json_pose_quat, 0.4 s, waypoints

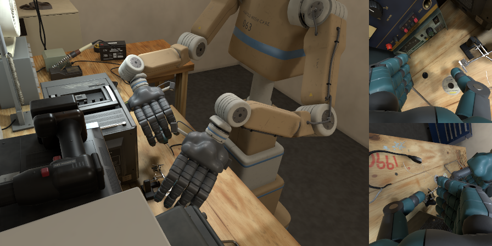R 592 187 1036, -10 80 -59, 31 59 75, 29, tips 0 -29 178, 43 27 183, 14 27 183, -14 27 183, -43 27 183. L 661 432 1034, 60 7 -80, -49 -76 -44, 110, tips 0 69 181, 43 -67 184, 14 -67 184, -14 -67 184, -43 -67 184. Camera 950 947 1670, -41 -71 -57, -88 47 5
{"right": {"position": [0.592, 0.187, 1.036], "rotation": [0.114, -0.116, -0.885, -0.437], "gripper": 0.029, "thumb": [0.000, -0.029, 0.178], "index": [0.043, 0.027, 0.183], "middle": [0.014, 0.027, 0.183], "ring": [-0.014, 0.027, 0.183], "little": [-0.043, 0.027, 0.183]}, "left": {"position": [0.661, 0.432, 1.034], "rotation": [0.143, -0.893, 0.319, -0.284], "gripper": 0.110, "thumb": [0.000, 0.069, 0.181], "index": [0.043, -0.067, 0.184], "middle": [0.014, -0.067, 0.184], "ring": [-0.014, -0.067, 0.184], "little": [-0.043, -0.067, 0.184]}}

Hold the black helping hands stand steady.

{"right": {"position": [0.594, 0.192, 1.036], "rotation": [0.110, -0.117, -0.885, -0.437], "gripper": 0.036, "thumb": [0.000, -0.033, 0.181], "index": [0.043, 0.030, 0.183], "middle": [0.014, 0.030, 0.183], "ring": [-0.014, 0.030, 0.183], "little": [-0.043, 0.030, 0.183]}, "left": {"position": [0.662, 0.431, 1.030], "rotation": [0.146, -0.890, 0.321, -0.290], "gripper": 0.111, "thumb": [0.000, 0.070, 0.181], "index": [0.043, -0.068, 0.184], "middle": [0.014, -0.068, 0.184], "ring": [-0.014, -0.068, 0.184], "little": [-0.043, -0.068, 0.184]}}
